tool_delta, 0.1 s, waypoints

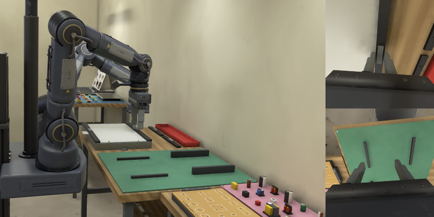R -79 278 1381, 0 100 0, -34 0 94, 72. L -112 408 1956, 0 100 0, 94 0 34, 21. Base. Camera 465, 1 15 99, 100 -6 0

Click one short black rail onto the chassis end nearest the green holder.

R500500500500498500500 L472535478500500499500 B500499500
